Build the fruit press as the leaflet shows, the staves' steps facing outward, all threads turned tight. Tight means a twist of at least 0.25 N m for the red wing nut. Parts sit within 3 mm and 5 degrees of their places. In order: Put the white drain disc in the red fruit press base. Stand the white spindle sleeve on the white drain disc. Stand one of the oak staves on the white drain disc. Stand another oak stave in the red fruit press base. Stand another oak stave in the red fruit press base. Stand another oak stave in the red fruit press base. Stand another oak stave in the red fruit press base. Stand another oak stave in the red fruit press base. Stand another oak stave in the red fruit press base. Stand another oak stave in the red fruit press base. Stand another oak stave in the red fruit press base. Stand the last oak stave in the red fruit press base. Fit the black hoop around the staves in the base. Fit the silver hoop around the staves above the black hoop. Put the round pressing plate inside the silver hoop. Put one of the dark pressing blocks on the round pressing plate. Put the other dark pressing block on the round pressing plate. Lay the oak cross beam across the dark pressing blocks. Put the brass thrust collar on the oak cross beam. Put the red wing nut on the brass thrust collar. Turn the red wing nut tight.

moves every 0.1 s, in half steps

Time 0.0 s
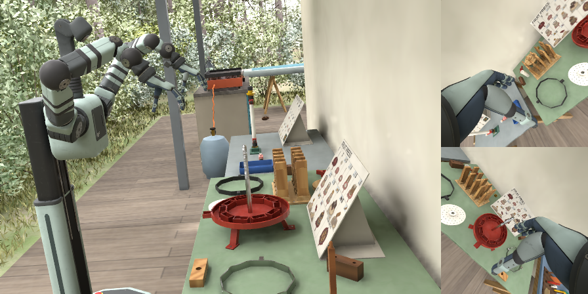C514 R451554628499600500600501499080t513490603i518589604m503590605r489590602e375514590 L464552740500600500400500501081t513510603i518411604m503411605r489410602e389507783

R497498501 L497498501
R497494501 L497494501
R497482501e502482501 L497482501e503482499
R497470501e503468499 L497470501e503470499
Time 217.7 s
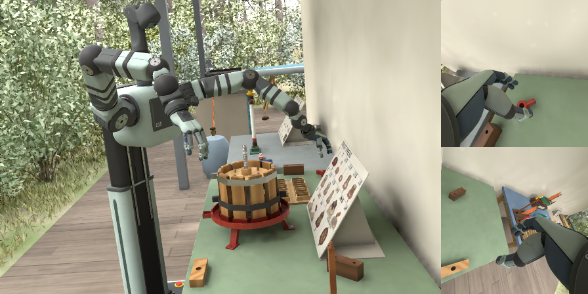C514 R479573541499600500558500418057t513504604i520574605m505574605r492534555e405506594 L603637744524595479435499424057t512496605i520426606m505426605r492466555e525548751

B507485520
B513474534
B517465547
B521457558
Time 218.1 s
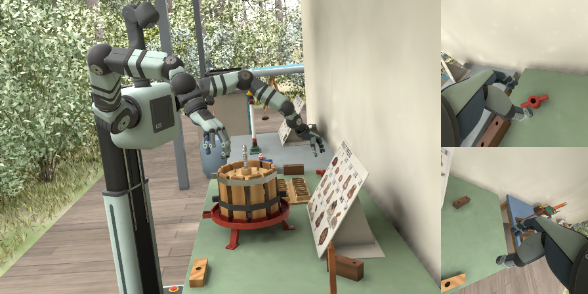C514 R496574537499600500567501425057t513504604i520574605m505574605r492534555e414507583 L596638753526595482445499417057t512496605i520426606m505426605r492466555e519548750

B525451566
B528448570
B529447573
B527448571
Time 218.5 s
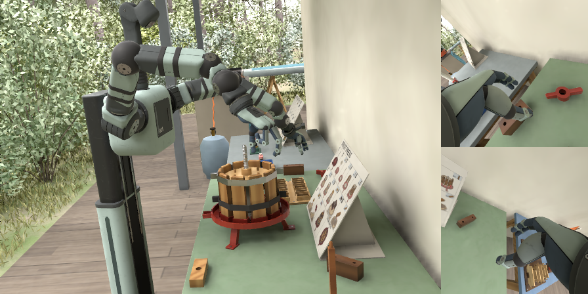C514 R528574533499600500581501442057t513504604i520574605m505574605r492534555e438506562 L580637766529595488464499407057t512496605i520426606m505426605r492466555e506548747

B525452566
B522458558
B518465548
B512474535
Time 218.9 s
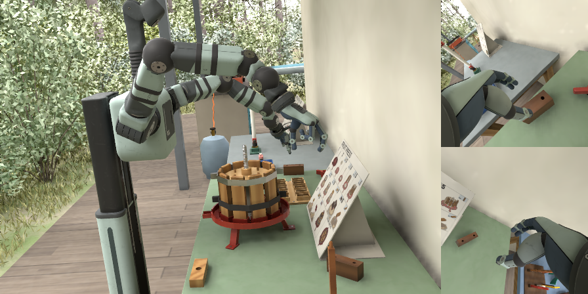C514 R554574535499600500590501456057t513504604i520574605m505574605r492534555e461506548 L567637773531595493480499402057t512496605i520426606m505426605r492466555e495548743

B507485520
hold
L496500504
hold
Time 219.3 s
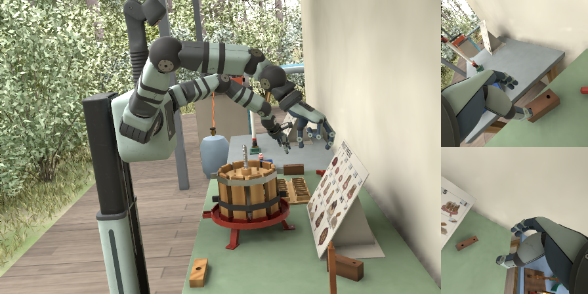C514 R556573536499600499591500458057t513504604i520574605m505574605r492534555e466506546 L565637774531595493482499402057t512496605i520426606m505426605r492466555e493548742

hold
hold
hold
hold
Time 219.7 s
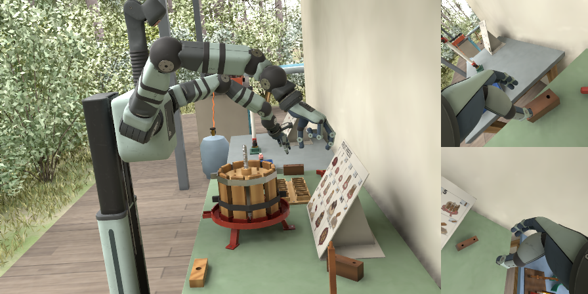C514 R557574536499600500590501457057t513504604i520574605m505574605r492534555e466506546 L565638774531595494482499402057t512496605i520426606m505426605r492466555e493548741

hold
hold
hold
L498494495
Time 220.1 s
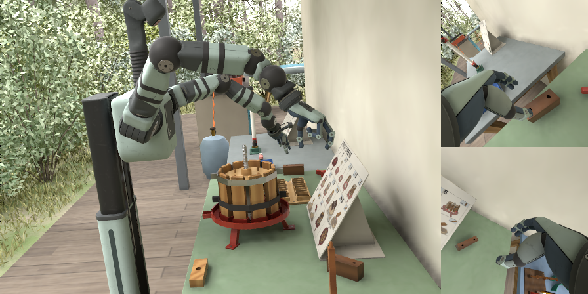C514 R557573536499600499591500457057t513504604i520574605m505574605r492534555e466506546 L565638774531595494482499402057t512496605i520426606m505426605r492466555e493548741

L497494492
L497520492
L496550494
L499558497
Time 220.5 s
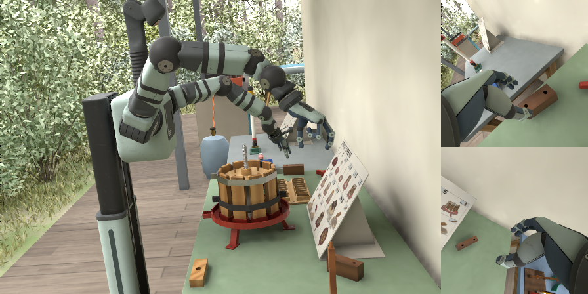C514 R557573536499600500590500457057t513504604i520574605m505574605r492534555e466506546 L565644773531595493482499402057t512496605i520426606m505426605r492466555e495551740

L498550499
L496534498
L496518498
L497506501
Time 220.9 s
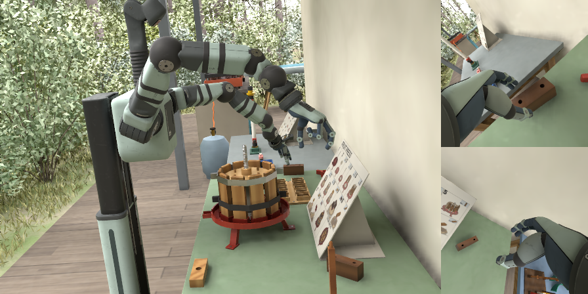C514 R557573536499600499591500457057t513504604i520574605m505574605r492534555e466506546 L565651773531595493482499402057t512496605i520426606m505426605r492466555e496558738

hold
hold
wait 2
L496514498t500498500i500502500m500504500
L496528498501498498500t500497500i500504500m500505500
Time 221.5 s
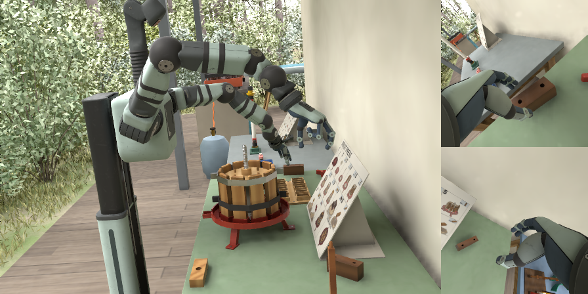C514 R557573536499600500591500457057t513504604i520574605m505574605r492534555e466506546 L565652773531595494482499402056t512496605i520427606m505427605r492466555e497559738

L498534499m500505500
L498528499t500497500i500504500m500505500
L496516498t500497500i500504500m500505500
Lt500497500i500504500m500505500
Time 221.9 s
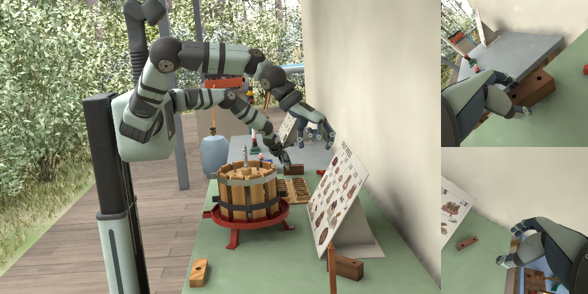C514 R557574536499600499591501457057t513504604i520574605m505574605r492534555e466506546 L565659773531595494483500402047t513492605i520432606m505434605r492466555e497565736

Lt500497500i500505500m500505500
Lt500496500i500505500m500505500
L497498501t500496500i500506500m500505500
Lt500496500i500506500m500505500
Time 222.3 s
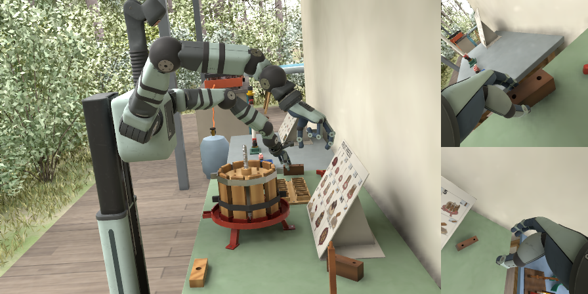C514 R557573536499600499591500457057t513504604i520574605m505574605r492534555e466506546 L565659773532595494483500402037t513488605i520438606m505439605r492466555e498565736

Lt500495500i500506500m500505500
Lt500495500i500506500m500506500
Lt500498499i500502499m500501499
Lt501488498i499506498m500505498r500500499
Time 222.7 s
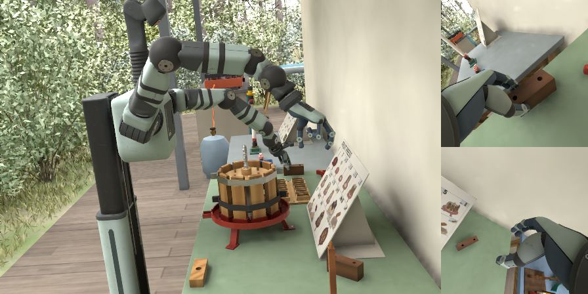C514 R557573536499600499591501457057t513504604i520574605m505574605r492534555e466506546 L565659773532595494483500402031t513487605i520442606m505443606r492466555e497565736

Lt502477494i499510497m499509496r500500497
Lt502471492i498513496m499512495
Lt502473492
Lt502472492i498515496m500514495r500500498
L498494499r500500498
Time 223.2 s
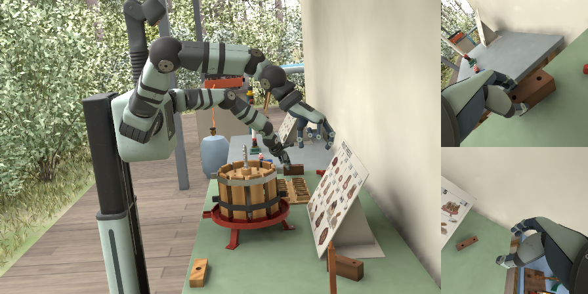C514 R557573536499600499591501457057t513504604i520574605m505574605r492534555e466506546 L565659773532595494483500402028t512484604i520443605m505443605r492466552e498565736

L498478499r500500498
L496456498
L496424496500506500500t503472491r500500498
L495402488500512500500
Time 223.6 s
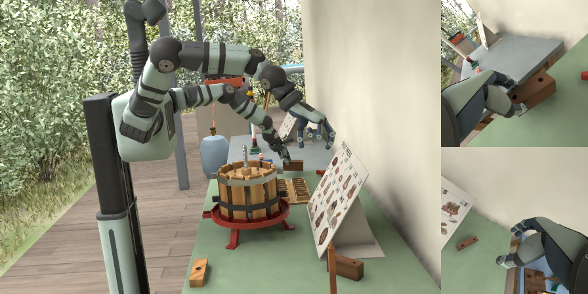C514 R557573536499600499591501457057t513504604i520574605m505574605r492534555e466506546 L565650772531595494481500402028t512484605i520443606m506444605r492466550e496556739

L488392467500518500500
L481396444500522500500r500499498
L472418417499524502500
L467442396501526503500
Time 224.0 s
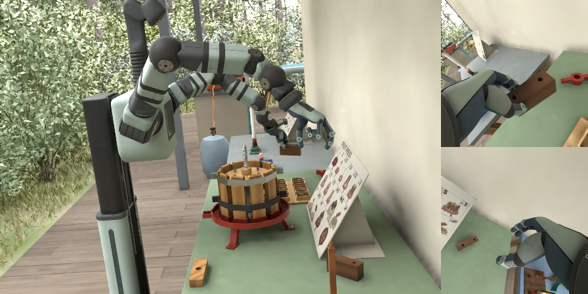C514 R556573536499600499590500457057t513504604i520574605m505574605r492534555e466506546 L561629761530595489466500406028t512484604i520443606m506443605r492466548e487537744

L466456385500528500500e479456501
L467460383500530500500t504472491m499514494r500499499e484462496
L466462385500534500500
L464462384500534500500
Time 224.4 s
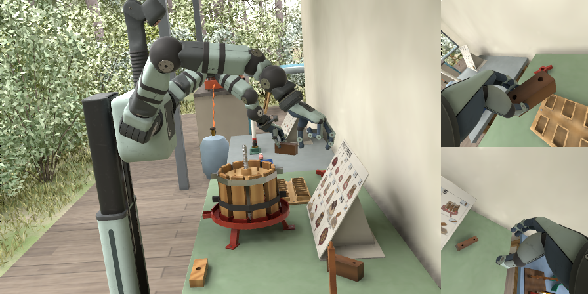C514 R557574536499600500591501457057t513504604i520574605m505574605r492534555e466506546 L554620735527595483445501416028t513484604i520443606m506443605r491465547e483528744

L464462384499534502500
L465462382499536502500
L465462382498536499500
L466460385498536499500e505470469
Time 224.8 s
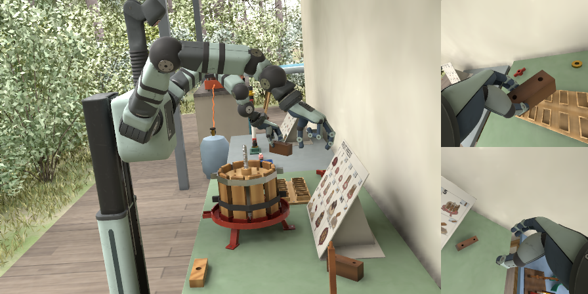C514 R557574536499600500591501457057t513504604i520574605m505574605r492534555e466506546 L546612710521595477425501434028t513484604i520443606m506443605r491464547e483519738

L466460385499536502500e507470463
L465462386499536502500
L464462384500536500500
L464462384500536500500
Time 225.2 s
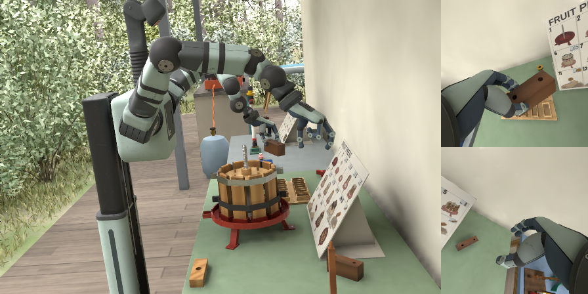C514 R557573536499600499590501457057t513504604i520574605m505574605r492534555e466506546 L539604684514595473410500456028t513484604i520443606m506443605r491464547e485512728

L464462384498534499500
L464462384497532501500
L465460386499530502500
L465460386500530500500e500478437
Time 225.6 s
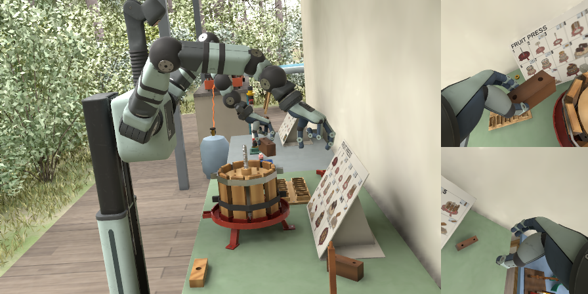C514 R557574536499600500590501457057t513504604i520574605m505574605r492534555e466506546 L531596659506595470402500479028t513484604i520443606m506443605r491464547e485504713

L466462385498528499500
L464468388498524499500
L469490402500520500500
L474514422499516502500
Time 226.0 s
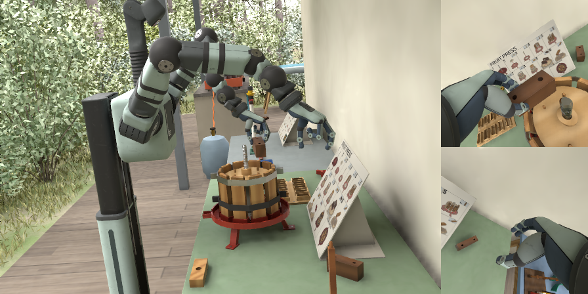C514 R557574536499600500591501457057t513504604i520574605m505574605r492534555e466506546 L524591635501595470400500498028t513484604i520443606m506443605r491464547e485501698

L484532452497512501500
L492540480498508499500
L495534497
L497520501
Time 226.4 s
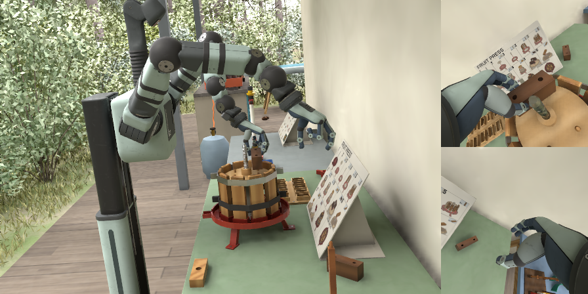C514 R557574536499600500591501457057t513504605i520574605m505574605r492534555e466506546 L522599628499595470400500504028t513484604i520443606m506444605r491464547e489505690

L497506501
L496500503
hold
hold
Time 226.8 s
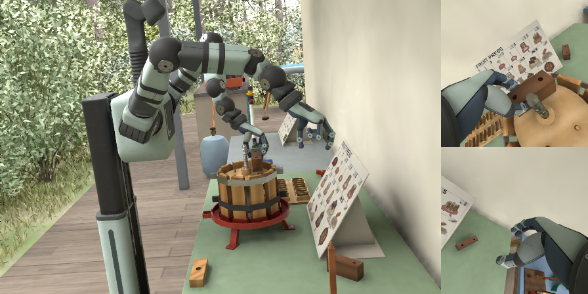C514 R557574536499600500591501457057t513504604i520574605m505574605r492534555e466506546 L522600628499595470400500504028t513484604i520443606m506444605r491464547e489505690

hold
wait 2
L498500504
hold
hold
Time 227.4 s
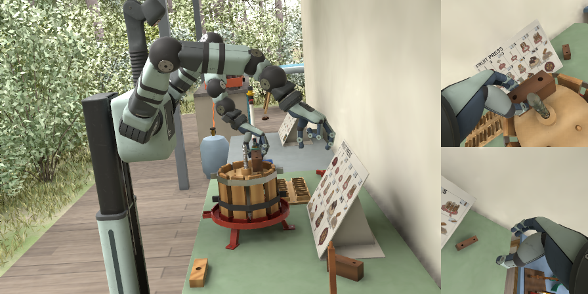C514 R557574536499600500591501457057t513504604i520574605m505574605r492534555e466506546 L522600628499595470400500504028t513484604i520443606m506444605r491464547e490506690

hold
L499506506493502501500
L502514510487504500500
L502514510489502499500
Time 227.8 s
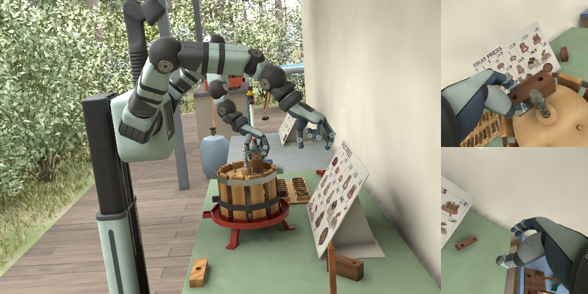C514 R557574536499600500590501457057t513504604i520574605m505574605r492534555e466506546 L523602629498593464400500506028t513484604i520443606m506444605r491464547e492508693

L500512504
L497512501
L496512500
L497514501500502500500
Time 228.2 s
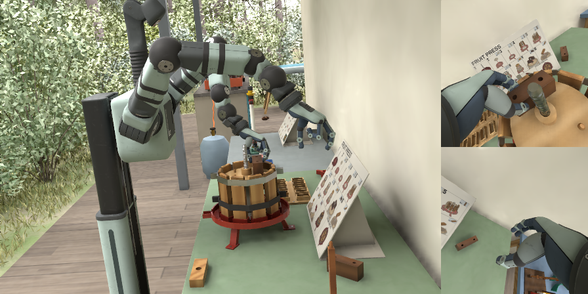C514 R557574536499600500590501457057t513504604i520574605m505574605r492534555e466506546 L523605629498593464400500506028t513484604i520443606m506444605r491464547e494510693

L500510500498504499500
L499506502
hold
hold
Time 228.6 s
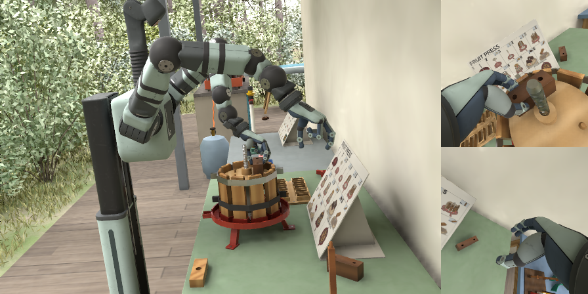C514 R557574536499600500591501457057t513504604i520574605m505574605r492534555e466506546 L523606628498593463400501507028t513484604i520443606m506444605r491464547e495511694

hold
R501510503498496499500 L497498501t502479495i499511497m499510496
R507524508497490501500 Lt501493499i500504499m500504499
R512552513494480504500 Lt500501500i500499500m500499500
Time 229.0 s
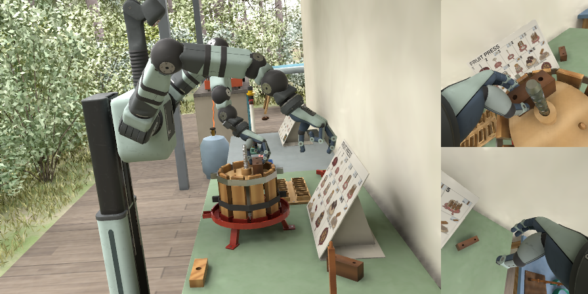C514 R558578537499600498593500462057t513504604i520574605m505574605r492534555e467507546 L523606628498593463400501507030t513485605i521443606m506443605r491464547e495511693

R517578515489470504500 L499496502
R519600516485458504500 L499480502i499499500m500499500
R519610516481448502500 L498460504t500500499i500499500m500499500e486482520
R514608516480444499500 L501438512503500499500t500502500i500497500m500497500e473470531
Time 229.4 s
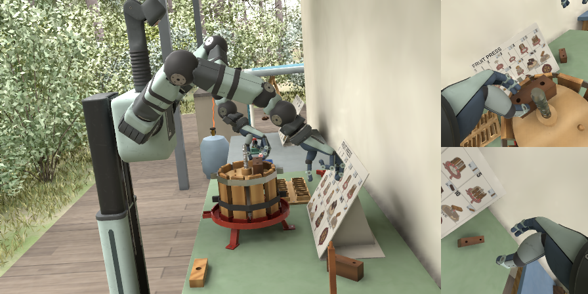C514 R562600539498599486600501495057t513504605i520574605m505574605r492534555e475515544 L523600629498593463400501507033t513486604i520441606m506441606r491464547e493509695

R512602517481442497500 L508422524506500501500t500505500i500492500m500492500r500501503
R511600514479442496500 L522422549509500500500t500507500i500490499m500490499r500501504
R511602514479442494500 L536436576509498500500t500508500i500489500m499489500r500500506
R511606514482442491500 L546454595512498499500t500505500i500493500r500501505
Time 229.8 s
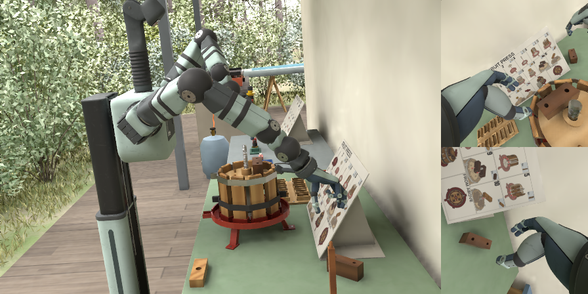C514 R565623542511596473592501538057t513504605i520574605m505574605r492534555e483527543 L529585641499595469400501507052t513494604i520429606m506430605r492465552e484502708

R510610512483444489500 L551466604513500500500t500501500r500501504
R505608507485450490500 L551472604514500498500r500501503
R502600505487458489500e523594498 L550474601516498499500
R499580502493470492500 L549474603516498499500
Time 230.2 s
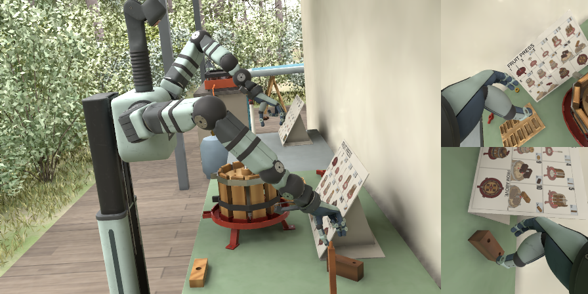C514 R567643543526592470575501566057t513504605i520574605m505574605r492534555e490546542 L539580661499598479400500506054t513494604i520427606m505428606r492466555e478502723

R496556498496480494500 L549472603516500499500e486514542
R496534503 L548472605516500499500
R498518504498496499500 L548474605516498499500
R499506502 L550474606514498498500
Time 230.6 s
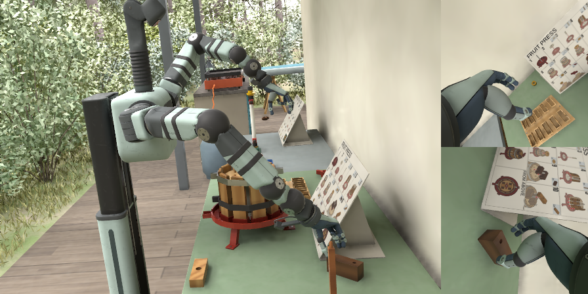C514 R567653543531591471568500573057t513504605i520574605m505574605r492534555e491555543 L552574686499600491400500506054t513494604i520427606m505428606r492466555e474504731

L549474603514498498500
R497498501 L545476594512500499500
L538482580509500500500
L528494561
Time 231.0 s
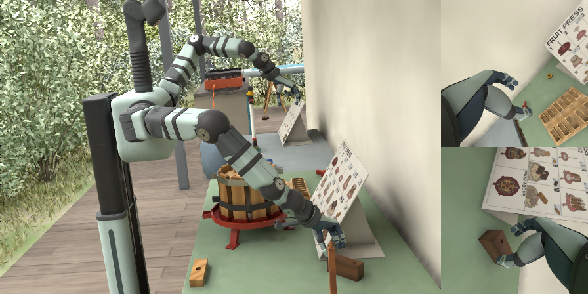C514 R567653543531591471569500573057t513504605i520574605m505574605r492534555e491555543 L561570704500600498400500505054t513494604i520427606m505428606r492466555e473506733

L519504543505500498500
L510508525
L502508510
L497506501500498500500
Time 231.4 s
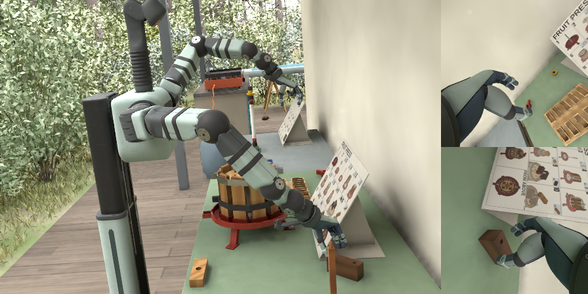C514 R567653543531591471569500573057t513504605i520574605m505574605r492534555e491555543 L564571710500600500400500505054t513494604i520427606m505428606r492466555e474507734

hold
hold
L497498501
hold
hold
R499498502
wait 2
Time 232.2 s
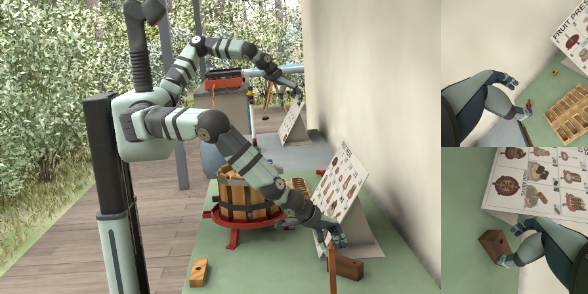C514 R567653543531591471569500573057t513504605i520574605m505574605r492534555e491555543 L564571710500600500400500505054t513494604i520427606m505428606r492466555e474507734

hold
R499514502t500504500i500497500m500496500
R499530502t500505500i500495500m500495500
R499534502t500505500m500495500
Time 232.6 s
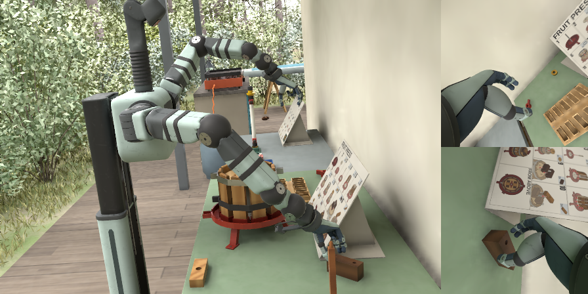C514 R567656543531591471569500573051t513507605i520571605m505571605r492534555e492558544 L564571710500600500400500505054t513494604i520427606m505428606r492466555e474507734

R500528500t500505500i500495500m500495500
R497516501t500504500i500495500m500495500
R497504501t500504500i500495500m500495500
Rt500504500i500495500m500495500
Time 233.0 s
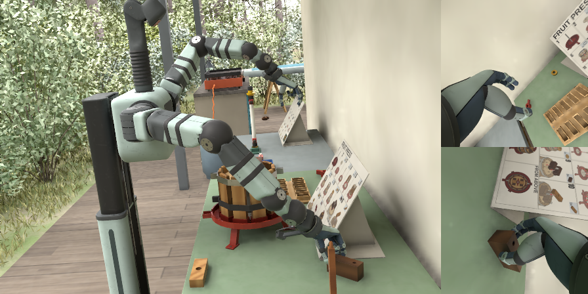C514 R568660543531591471569500573039t513512605i520564605m505564605r492534555e492563545 L564571710500600500400500505054t513494604i520427606m505428606r492466555e474507734

Rt500504500i500495500m500495500
Rt500504500i500494500m500495500
Rt500504500i500494500m500495500
Rt500501500i500494500m500495500
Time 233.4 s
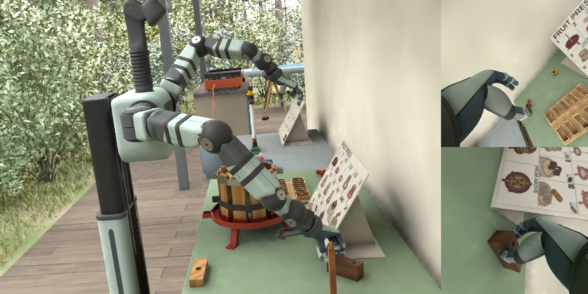C514 R568660543531591471569500573031t513515605i520559606m505559606r492534555e492563545 L564571710500600500400500505054t513494604i520427606m505428606r492466555e474507734

Rt500509499i499496499m500496499r500500499
Rt501520495i499492498m500493497r500500498
Rt503529491i498489496m499489495r500500497
Ri499488496
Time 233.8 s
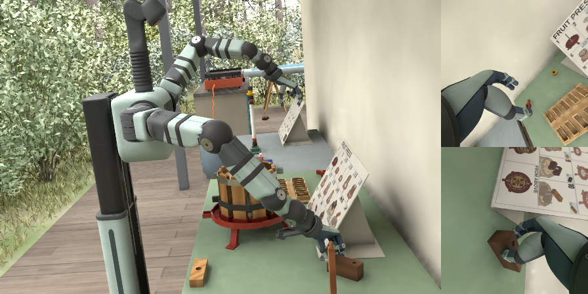C514 R568660543531591471569500573028t513518604i520559605m505559605r492534553e492563545 L564571710500600500400500505054t513494604i520427606m505428606r492466555e474507734

Rt503528491i498485496m499486495r500500498
R497496501r500500498
R497486501r500500498
R496472503500502500500
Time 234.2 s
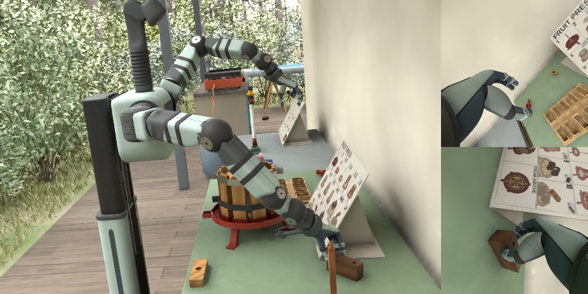C514 R568659543531591471569500573028t513517604i519558606m505558605r492534551e492562545 L564571710500600500400500505054t513494604i520427606m505428606r492466555e474507734

R495456506r500500498
R494442513500502500500
R490428524500504500500
R485416535500504500500t502528491r500501498
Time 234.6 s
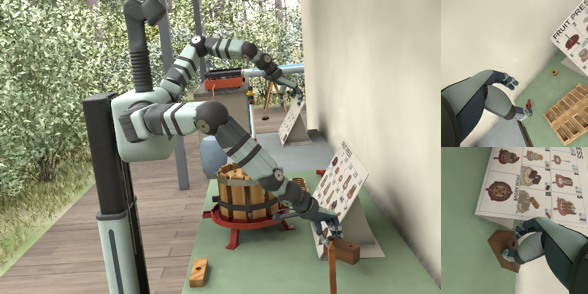C514 R566646547530591470571500571028t513517604i519558606m505558605r492534549e491549543 L564571710500600500400500505054t513494604i520427606m505428606r492466555e474507734

R478406549500506500500
R471402562500508500500e475410505
R469402572500508500500
R467404575499508502500t501528491r500501499
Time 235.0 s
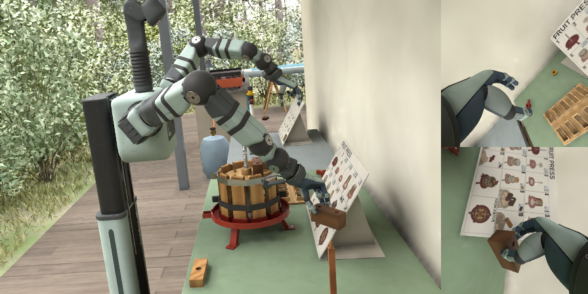C514 R560625560529591469574500567028t513517604i519558606m505558605r492535547e485529544 L564571710500600500400500505054t513494604i520427606m505428606r492466555e474507734

R465408579499510502500
R464412580502510501500
R463414582500510500500
R462416584500512500500
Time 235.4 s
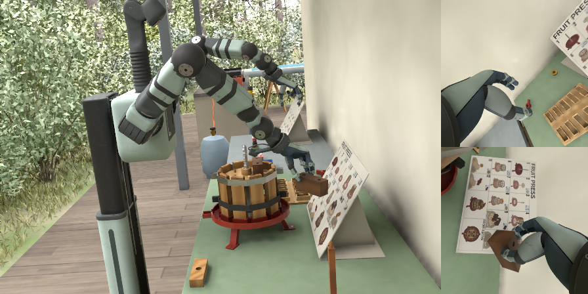C514 R553606578526591467579500561028t512517604i519558606m505558606r492536547e479512553 L564571710500600500400500505054t513494604i520427606m505428606r492466555e474507734

R461418586499512502500
R463420587499510502500e473442567
R462420588500510500500
R461422588500510500500
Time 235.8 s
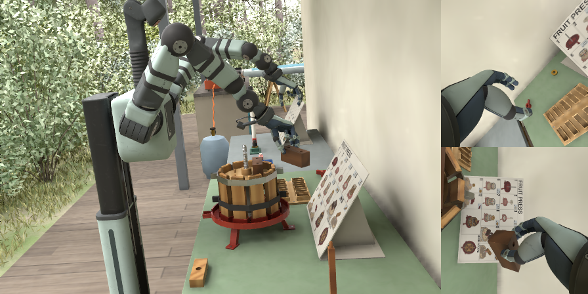C514 R545589597523591465584500554028t512517604i519558606m505558606r492536547e472498567 L564571710500600500400500505054t513494604i520427606m505428606r492466555e474507734

R460422585500510500500
R462424584500508500500
R465430579502508501500
R468440569502506501500e474484538
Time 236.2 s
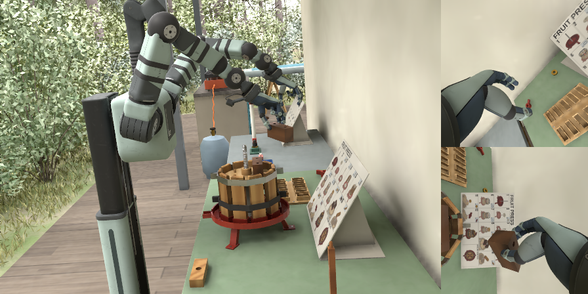C514 R538573615521591464587500549028t512517604i519558606m505558606r492536547e461489582 L564571711500600500400500505054t513494604i520427606m505428606r492466555e475507734

R473450558500504500500e492496516
R478460547e506502505
R482472536500502500500e513504502
R484480528e514506503
